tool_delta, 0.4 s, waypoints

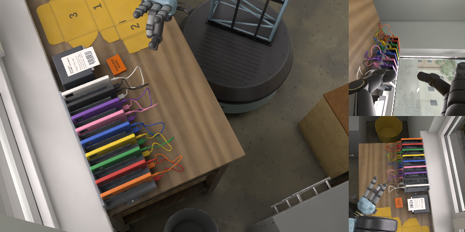R -70 1102 640, -24 3 -97, -5 -100 -2, 48, tips 0 -36 158, 30 122 159, 0 35 161, -30 125 157. Camera 2052, 0 94 34, 100 0 0

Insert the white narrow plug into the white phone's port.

done
